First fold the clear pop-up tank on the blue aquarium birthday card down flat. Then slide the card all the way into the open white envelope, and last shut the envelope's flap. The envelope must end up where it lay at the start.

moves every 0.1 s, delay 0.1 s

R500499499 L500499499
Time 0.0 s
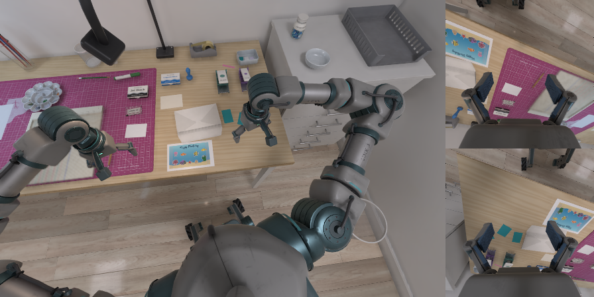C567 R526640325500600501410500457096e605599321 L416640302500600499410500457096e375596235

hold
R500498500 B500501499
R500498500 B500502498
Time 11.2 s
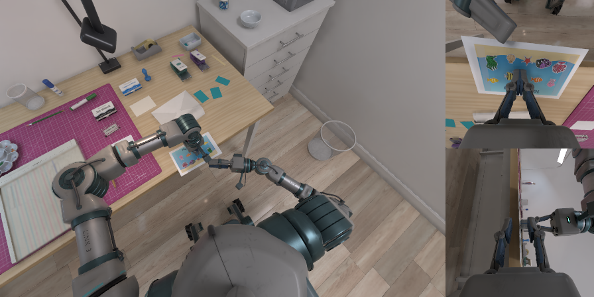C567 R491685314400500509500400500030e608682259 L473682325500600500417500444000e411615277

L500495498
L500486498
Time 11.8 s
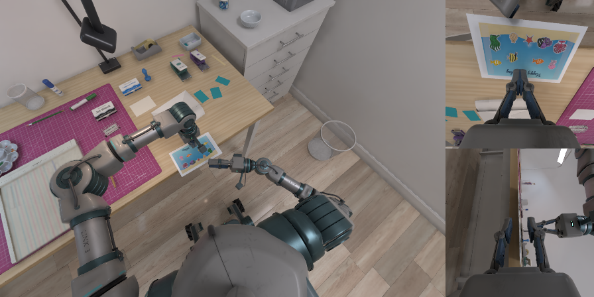C567 R491685314400500509500400500030e608682259 L470675331500600500417500444000e412612277

L475483542501500500500e520493509
L476486539503500499500e520498510
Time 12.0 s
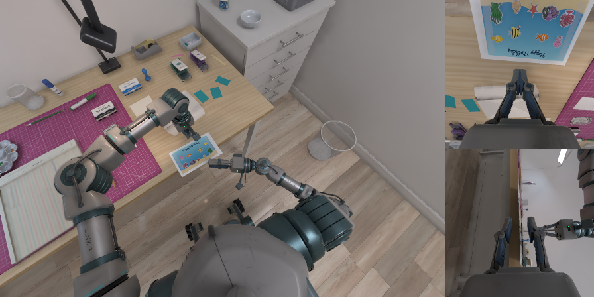C567 R491684313400500509500400500030e608682259 L463671343500600499417500444000e416610278

L476491534507498498500e509501504
L475498528512496497500
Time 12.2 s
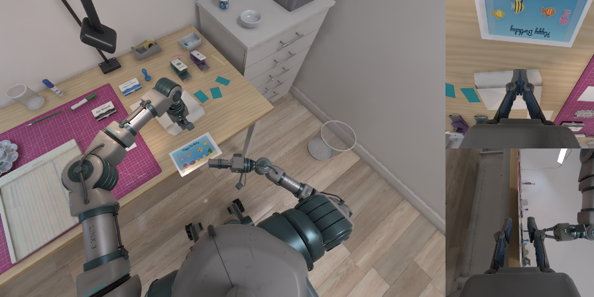C567 R491685313400500509500400500030e608682259 L458669352501600501417502444000e419610280

L474501524516495496500
L475503521517494495500
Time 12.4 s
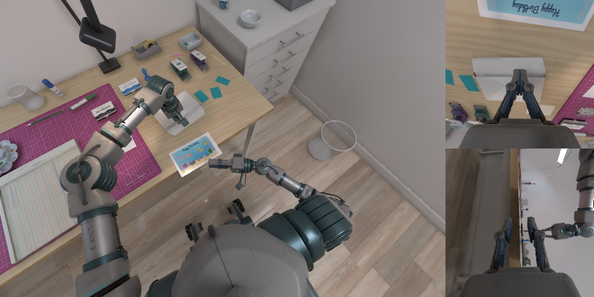C567 R491684313400500509500400500030e608682259 L453669358504599510419509442000e418610279

L476504520517494495500
L477505521516495495500
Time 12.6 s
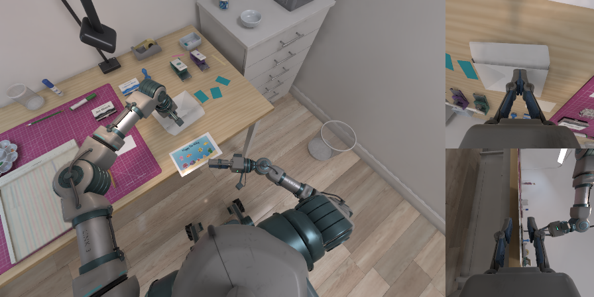C567 R491684313400500509500400500030e608682259 L448670363507597523423520440000e414612277

L477505521516495495500
L476505520517494495500e485512490
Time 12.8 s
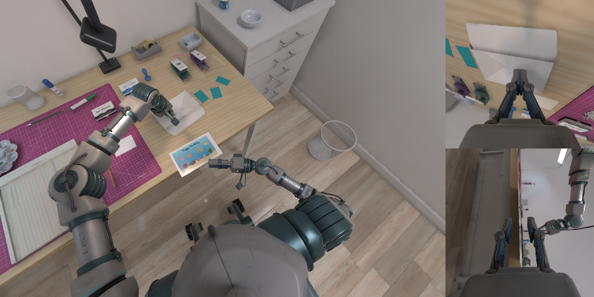C567 R491684313400500509500400500030e609682259 L443671368510594533426529440000e410615275

L475504520517494495500e487512491
L476504520516495495500e491515493
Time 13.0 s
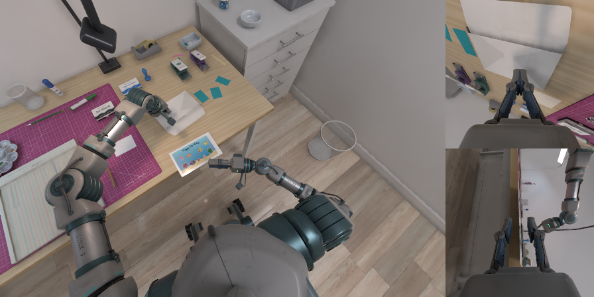C567 R491684313400500509500400500030e609682259 L438673372511589545430539440000e406617273

L484503514511497496500
L493500505506498498500
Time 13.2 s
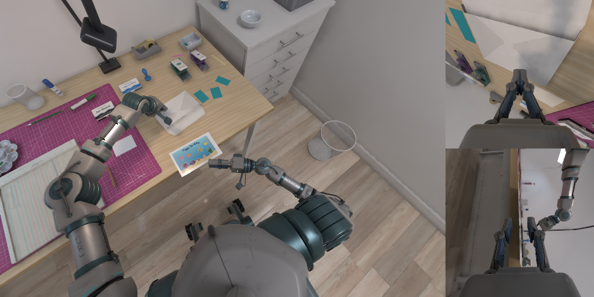C567 R491685313400500509500400500030e609682259 L433674377513583554433547442000e404620271

hold
hold
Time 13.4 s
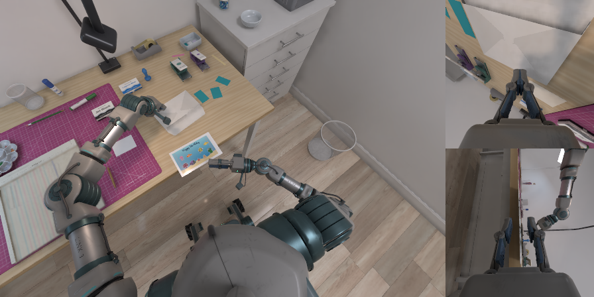C567 R491684313400500509500400500030e609682259 L433674378513582556434550443000e403621271

hold
hold
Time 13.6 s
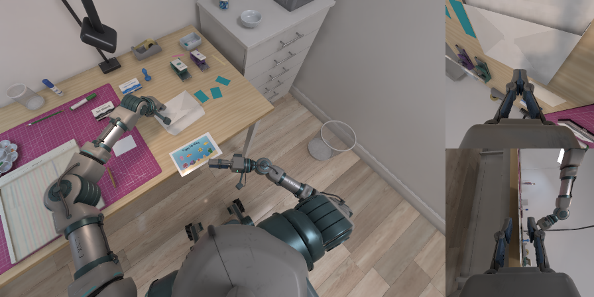C567 R491684313400500509500400500030e609682259 L433674378513581557434550443000e403621271

hold
L500499498
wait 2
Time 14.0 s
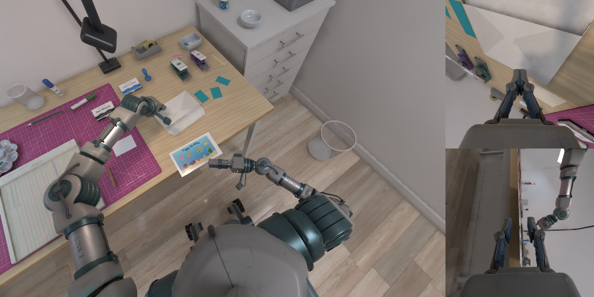C567 R491684313400500509500400500030e609682259 L433674378513581557434550443000e403621270

hold
R493498498500502500500e491506497 L500505499
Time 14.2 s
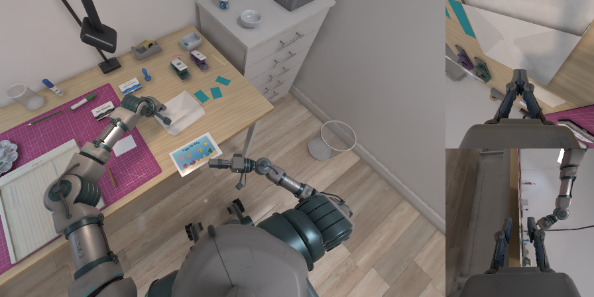C567 R491684313400500509500400500030e609682259 L433674378513581557434550443000e403621270

R486498497500503500500e485511494 L500512498
R482498496501503500500 L500511498
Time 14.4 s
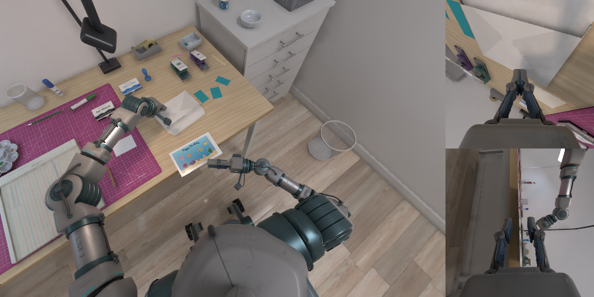C567 R489685313401500511500400500030e607683258 L433676378513581556434550443000e403622271

R483498496501503500500 L499506499
R487498498500502500500 L500504499
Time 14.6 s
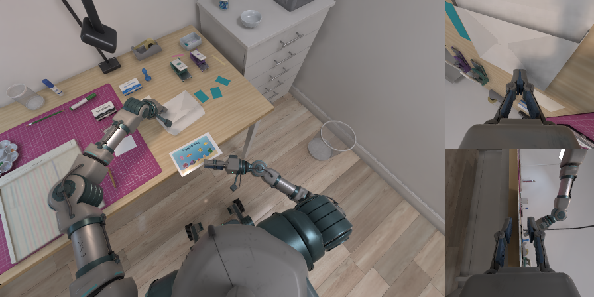C567 R485684313401500513500400500030e604685258 L433679378513581557434550443000e403623271

R491499499500501500500 L500504498
R495499499 L500502498
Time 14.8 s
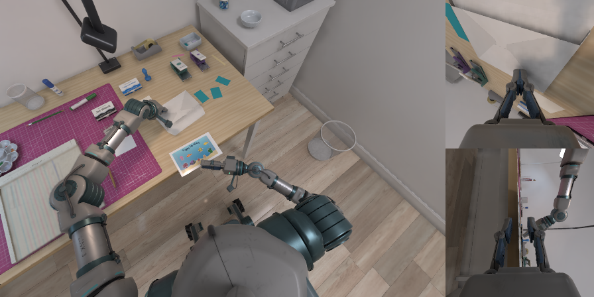C567 R482684313401500514500400500030e603686259 L433680378513581557434550443000e404624271

R498499499
hold
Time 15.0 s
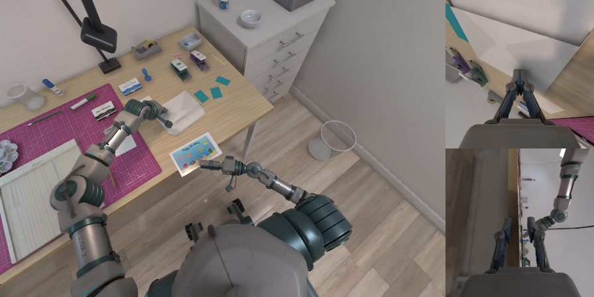C567 R482685313401500515500400500030e602687259 L433680378513581557434550444000e404625271

R500499499500500500470
hold
hold
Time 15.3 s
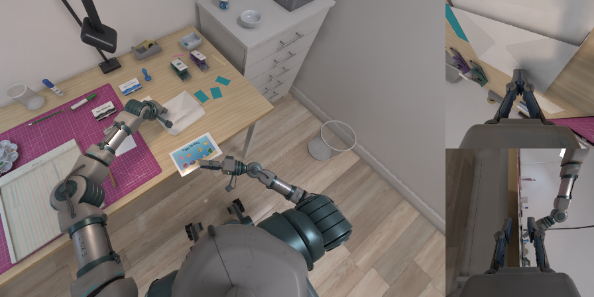C567 R482685313401500515500400500028e602687259 L433680378513581557434550444000e404625271

hold
hold
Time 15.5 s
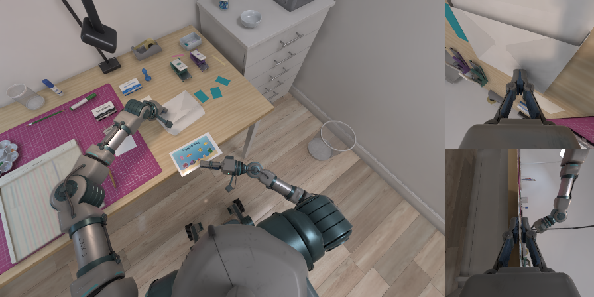C567 R482685313401500515500400500002e602687259 L433680378513581557434550444000e404625271

hold
hold
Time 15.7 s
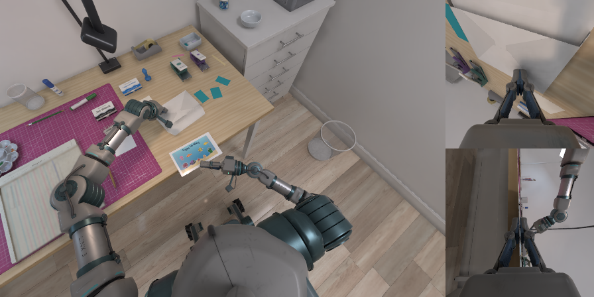C567 R482685313401500515500400500001e602687259 L433680378513581557434550444000e404625271

hold
R504491508498494498500 L500501498
R507483517495489496500
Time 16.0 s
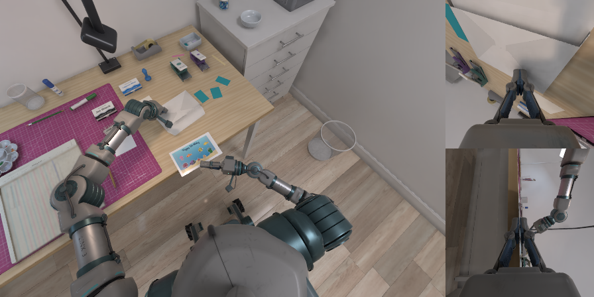C567 R482684313401500513500400500001e602687259 L433680378513581557434550444000e404625271

R507481525493489495500 L500502499
R504481530493492494500 L500502499
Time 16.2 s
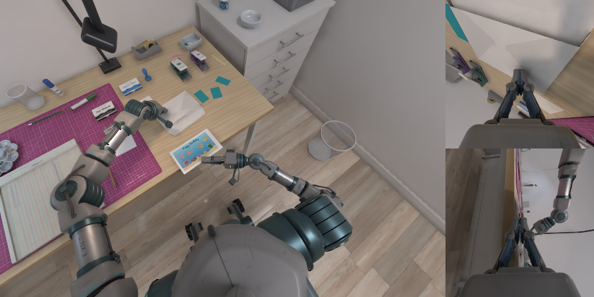C567 R484680318400504504496400504001e604684268 L433680378513581557434550444000e404625271

R501481535492496493500
R499482539491498492500
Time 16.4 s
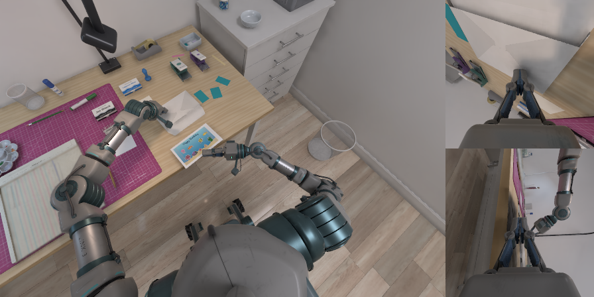C567 R484676325400508499491401510001e604681277 L433681378513581557434550444000e404625271

R497485539491500492500
R495489536493500493500
